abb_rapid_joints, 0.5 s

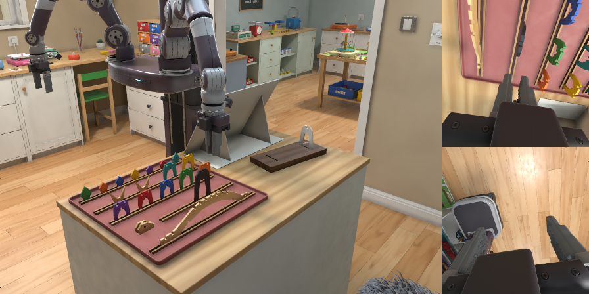R joints 43 22 28 103 0 27 -43, 325 -432 197, 0 0 -100, 0 -100 0, 94. L joints 63 41 22 83 0 35 -63, 263 583 162, -1 -1 -100, 1 -100 1, 14. Torso joints 782. Base. Camera 1082 1371 650, -68 -63 -39, -68 73 0
T_ROB_R: MoveAbsJ [43.0,22.3,27.8,103.0,0.0,27.0,-43.0], vmax, fine, tool0;
T_ROB_R: g_MoveTo 94.0;
T_ROB_L: MoveAbsJ [63.1,40.7,21.5,83.0,0.3,35.4,-62.9], vmax, fine, tool0;
T_ROB_L: g_MoveTo 13.6;
Set_torso [782.0];
Set_base [0.0,0.0,0.0];

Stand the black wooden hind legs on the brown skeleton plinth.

T_ROB_R: MoveAbsJ [43.4,21.7,28.0,103.6,0.3,26.6,-43.7], vmax, fine, tool0;
T_ROB_L: MoveAbsJ [63.6,40.3,21.7,83.4,0.6,35.1,-63.6], vmax, fine, tool0;
Set_base [47.8,1.0,-0.2];
